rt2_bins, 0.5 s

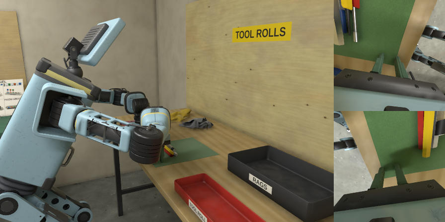R 422 -223 16, 1 0 -100, 100 0 1, 29. L 422 -8 13, 0 0 -100, -100 1 0, 30. Base. Camera 50 -1236 501, 37 90 -24, 92 -39 -2

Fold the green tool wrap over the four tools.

0 128 128 124 128 128 128 187 128 128 127 128 128 128 186 128 128 128
